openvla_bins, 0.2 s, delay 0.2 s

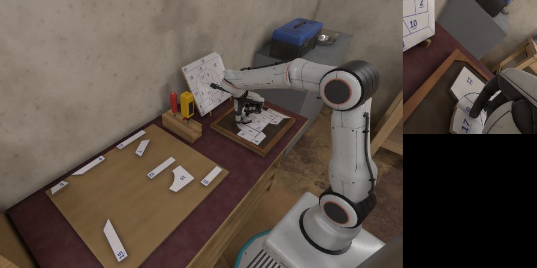R 211 -73 1131, 7 79 61, 65 -50 57, 20, tips 24 37 155, 24 92 157, 9 64 89, -14 61 79, -31 59 72. Base. Camera 744, 1 -74 -67

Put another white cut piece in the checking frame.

127 131 130 128 130 130 9 128 128 128 128 128 128 128 128 128 128 128 128 128 128 128 128 128 128
